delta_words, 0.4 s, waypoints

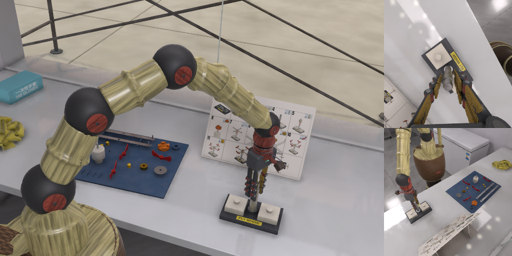R 264 973 1085, 1 100 1, -78 1 -62, 34. Base. Camera 1094, 2 55 83, 100 -4 0

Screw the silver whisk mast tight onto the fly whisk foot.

R left 1 tipaway 0 close 23 B500500500
